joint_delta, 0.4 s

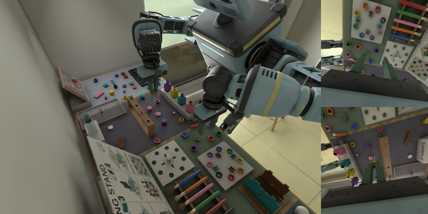R joints 135 2 -90 75 103 -94 -21, 512 54 217, 0 0 -100, 100 9 0, 11. L joints 151 66 -112 126 -77 88 -27, 410 303 172, 0 0 -100, 100 10 0, 48. Torso joints 346. Base. Camera 728 602 666, -30 -67 -68, -90 43 -3

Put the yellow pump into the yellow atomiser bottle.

R517649519813534521665497 L500500500500499500500500 B500500500
